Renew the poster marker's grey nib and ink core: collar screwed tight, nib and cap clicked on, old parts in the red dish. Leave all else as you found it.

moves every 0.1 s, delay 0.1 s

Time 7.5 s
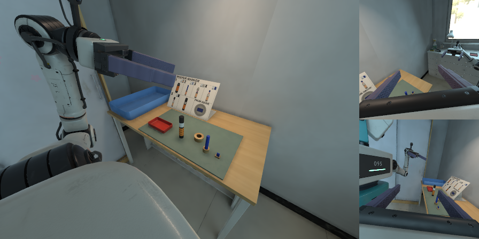C534 R576552263422507563563502578128e592594174 L496518327596529505506497400128e413571327 E550534

hold
E490503
E466510
E433520
E401529
E378536
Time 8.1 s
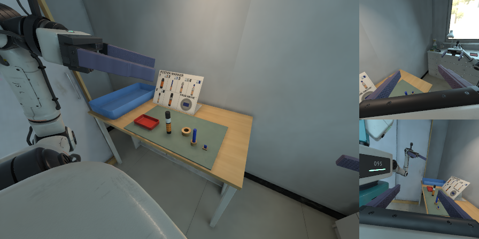C537 R568551276413507548549502587128e600593191 L480517325593529521523497403128e398570311 E540537

E370538
E378536
E402529
E437519
hold
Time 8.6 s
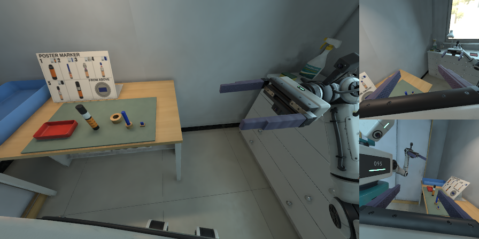C548 R527547309401507488488502599128e603589259 L426513296563529572576497434128e369566237 E504548

hold
hold
hold
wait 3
B500500503
B500500509
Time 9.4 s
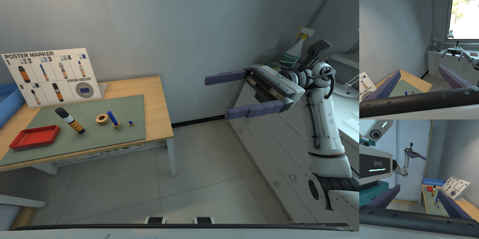C549 R522547311402507481481502598128e601588266 L422512291558529576580497440128e369566228 E500549

B500500516
B500500523
B500500530
R499500500 B500500537
L499500499 B500500544
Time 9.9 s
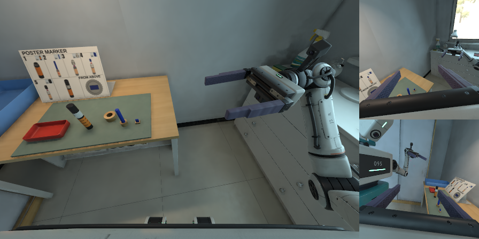C549 R522547311402507481481502598128e601588266 L422512291558529576580497440128e368566227 E500549

B500500550
B500500556
B500500561
B500500566
B500500570
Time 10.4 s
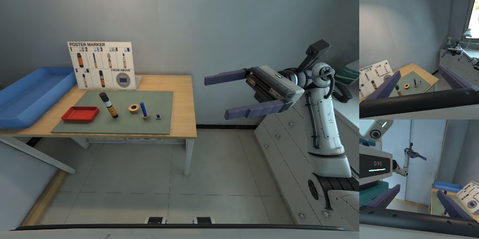C549 R521547311402507481481502598128e601588266 L422512291558529576580497440128e369566228 E500549

B500500574
B500500577
R499500500 B500500579
R499500500500500500500 B500500581
B500500583
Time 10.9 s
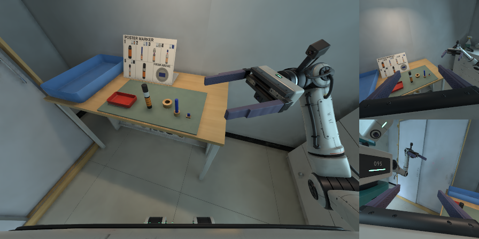C549 R521547311402507481481502598128e601588266 L422512291558529576580497440128e369566228 E500549

B500500584
B500500583
B500500582
L500500500 B500500581
B500500580
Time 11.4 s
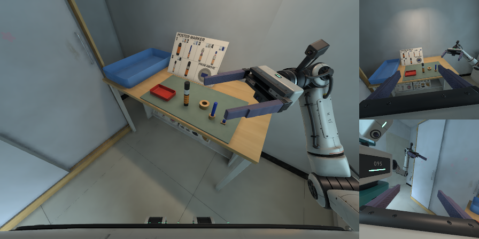C549 R521547311402507480480502598128e600588267 L422512291558529576580497440128e369566228 E500549

B500500577
B500500574
B500500570
B500500566
R501500500 B500500561
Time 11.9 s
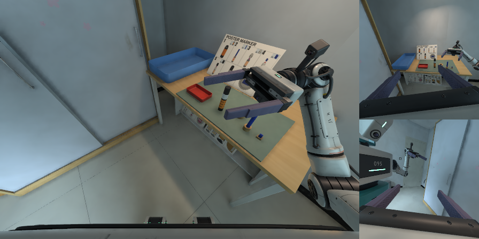C549 R521547311402507480480502598128e600588267 L421512291558529576580497440128e369566228 E500549

B500500555
B500500549
B500500544
B500500537
B500500530
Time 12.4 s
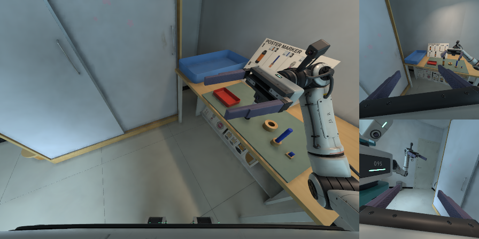C549 R521547311402507480481502598128e601588266 L422512291558529576580497440128e369566228 E500549

R501500500 L501500501 B500500523
B500500517
R501500500 B500500509
B503500503
B513500500
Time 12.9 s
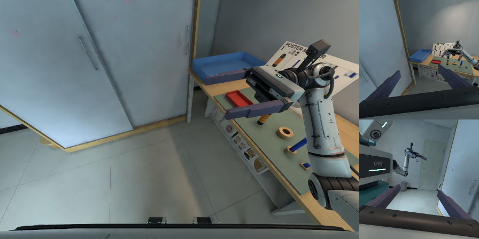C549 R521547311402507481481502598128e601588266 L422512291558529576580497440128e369566228 E500549

B528500499
B542500499
B552500500
B557500500
B557500499
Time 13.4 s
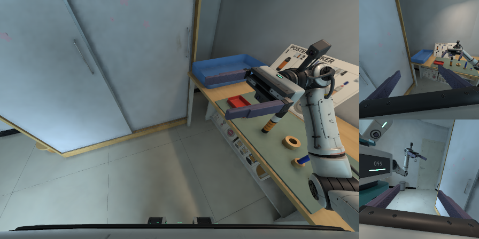C549 R522547311402507481481502598128e601588266 L422512291558529576580498440128e369566228 E500549

B553500499
B544500500
B532500500
B517500500
hold
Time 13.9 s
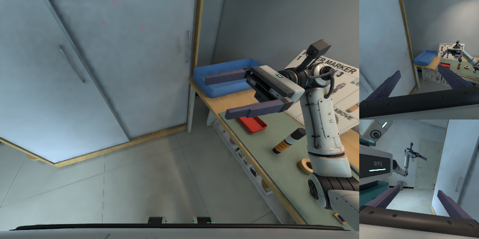C549 R522547311402507481481502598128e601588266 L422513291558529576580497440128e369566227 E500549

hold
B500500500
B503500500
B505500500
B506500500
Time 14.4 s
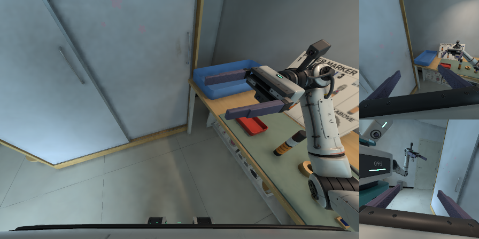C549 R522547311402507481481502598128e601588266 L422512291558529576580497440128e369566228 E500549

B507500500
B507500500
B508500500
B508500500
B509500499
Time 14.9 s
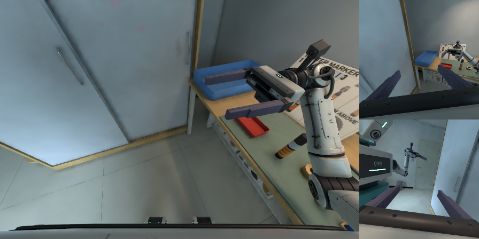C549 R522547311402507481481502598128e601588266 L422512291558529576580498440128e369566228 E500549

B510500499
B510500500
B510500500
B510500500
B511500500
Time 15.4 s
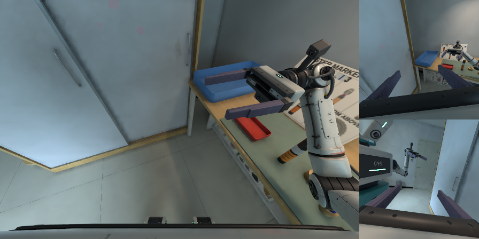C549 R522547311402507481481502598128e601588266 L422512291558529576580497440128e369566228 E500549

B511500500
B511500500
B510500500
B510500500
B510500500
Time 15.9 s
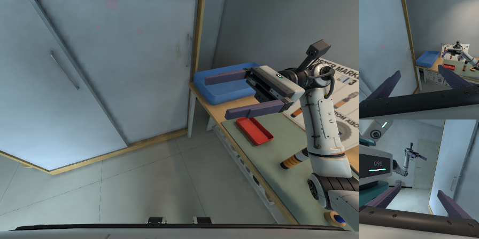C549 R522547311402507481481502598128e601588266 L422512291558529576580497440128e369566228 E500549

B509500500
B509500500
B508500500
B507500500
B507500500
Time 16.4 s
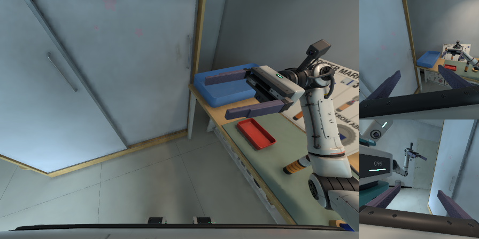C549 R522547311402507481481502598128e601588266 L422512291558529576580497440128e369566228 E500549

B506500500
B505500500
B504500500
B503500500
hold
